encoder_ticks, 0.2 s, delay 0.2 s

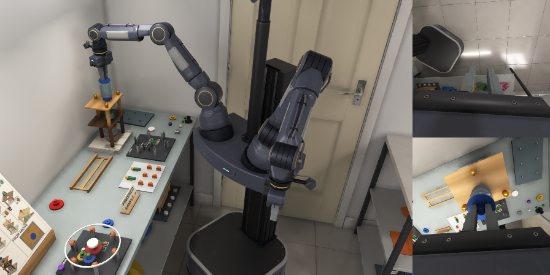R joints 53 27 2 52 -14 86 15, 346 -665 391, 0 0 -100, -92 -40 0, 14. L joints 21 3 -12 107 -19 59 95, 321 440 326, -1 0 -100, 86 50 0, 22. Torso joints 584. Base. Camera 1022 936 1165, -53 -64 -56, -77 63 2
2650,2352,2076,2635,1891,3025,2216,14,2291,2087,1907,3271,1834,2722,3127,22,584,0,0,2048

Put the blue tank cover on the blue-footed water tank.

2654,2355,2074,2659,1893,2995,2217,0,2291,2087,1907,3271,1834,2722,3127,22,584,0,0,2048
